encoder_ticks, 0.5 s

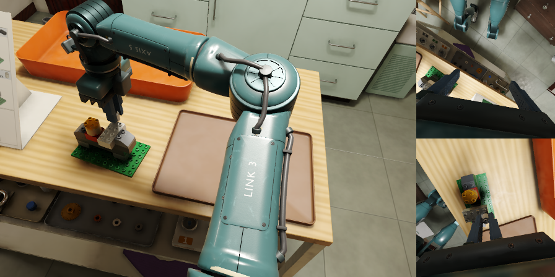R joints 108 26 -103 80 -73 88 -7, 524 -120 118, 0 0 -100, 86 -51 0, 14. L joints 121 39 -88 117 122 -98 81, 332 119 217, 0 0 -100, 0 100 0, 110. Torso joints 268. Base. Camera 57 -202 589, 61 -17 -78, -19 -98 7
3281,2340,874,2958,1221,3050,1968,14,3424,2491,1049,3379,3430,935,2967,110,268,0,0,2048

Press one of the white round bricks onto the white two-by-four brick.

3274,2354,870,2979,1212,3039,1975,0,3423,2491,1049,3379,3430,935,2967,110,268,0,0,2048
